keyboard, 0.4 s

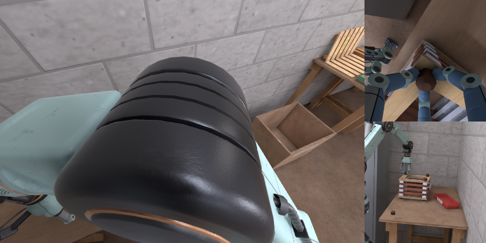R -316 499 78, 0 100 1, -46 -1 89, 22, tips 0 -19 145, 17 11 145, -16 8 145. Base. Head -13 53. Camera 681, 0 80 61, 100 0 0

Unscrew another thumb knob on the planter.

> i1 q45 x15 index 0 -2 -1 middle 1 1 0
